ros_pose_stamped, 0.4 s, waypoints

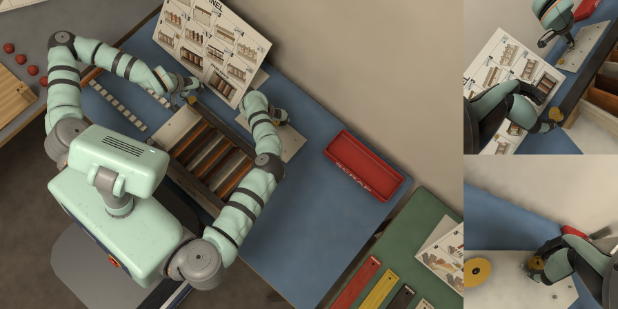R 616 -67 842, 0 0 -100, 70 -72 0, 20, tips 13 23 104, 20 56 105, 5 55 105. L 458 185 943, 0 0 -100, -97 22 0, 38, tips 13 -14 104, 20 -65 105, 5 -65 105. Base. Camera 6 -306 2305, 27 18 -95, 67 -74 5
right_pose: {position: {x: 0.6157, y: -0.0667, z: 0.8419}, orientation: {x: 0.927, y: 0.376, z: 0.000, w: 0.001}}
right_gripper: {position: 0.0202}
right_thumb: {thumb_x: 0.0132, thumb_y: 0.0226, thumb_z: 0.1041}
right_index: {index_x: 0.0200, index_y: 0.0562, index_z: 0.1048}
right_middle: {middle_x: 0.0055, middle_y: 0.0546, middle_z: 0.1047}
left_pose: {position: {x: 0.4577, y: 0.1847, z: 0.9430}, orientation: {x: -0.623, y: 0.783, z: 0.002, w: 0.001}}
left_gripper: {position: 0.0383}
left_thumb: {thumb_x: 0.0129, thumb_y: -0.0139, thumb_z: 0.1044}
left_index: {index_x: 0.0199, index_y: -0.0649, index_z: 0.1052}
left_middle: {middle_x: 0.0053, middle_y: -0.0649, middle_z: 0.1051}
base: {forward: 0.0000, left: 0.0000, turn_left: 0.000}

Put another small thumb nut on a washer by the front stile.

right_pose: {position: {x: 0.6164, y: -0.0664, z: 0.8463}, orientation: {x: 0.927, y: 0.376, z: 0.000, w: 0.001}}
right_gripper: {position: 0.0052}
right_thumb: {thumb_x: 0.0132, thumb_y: 0.0306, thumb_z: 0.1021}
right_index: {index_x: 0.0192, index_y: 0.0505, index_z: 0.1033}
right_middle: {middle_x: 0.0054, middle_y: 0.0497, middle_z: 0.1037}
left_pose: {position: {x: 0.4576, y: 0.1846, z: 0.9430}, orientation: {x: -0.623, y: 0.783, z: 0.003, w: 0.001}}
left_gripper: {position: 0.0380}
left_thumb: {thumb_x: 0.0127, thumb_y: -0.0136, thumb_z: 0.1044}
left_index: {index_x: 0.0201, index_y: -0.0648, index_z: 0.1045}
left_middle: {middle_x: 0.0054, middle_y: -0.0651, middle_z: 0.1054}
